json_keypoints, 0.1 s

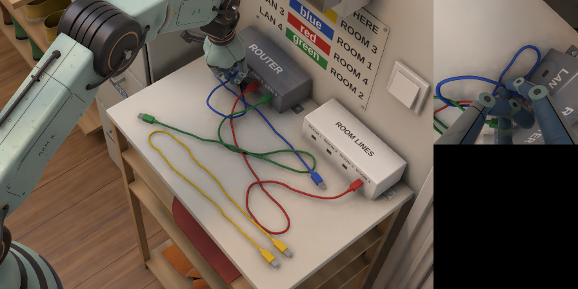R 586 316 41, 14 2 -99, 97 22 14, 15, tips 0 28 102, 8 3 148, -10 3 148. Base. Camera 156 -559 1149, 24 53 -82, 91 -42 0
{"arm": {"points": [569.9, 312.8, 159.8, 569.2, 311.9, 38.5, 603.3, 319.5, 43.4], "thumb": [0.0, 28.1, 101.7], "index": [7.8, 3.5, 147.8], "middle": [-9.7, 3.5, 147.8]}, "base": [0.0, 0.0, 0.000]}

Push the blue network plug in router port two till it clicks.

{"arm": {"points": [569.8, 312.7, 159.9, 575.4, 313.7, 39.6, 595.2, 318.1, 42.3], "thumb": [0.0, 28.2, 102.7], "index": [-4.0, 0.3, 141.6], "middle": [5.4, 1.2, 140.1]}, "base": [-0.1, 0.0, 0.000]}
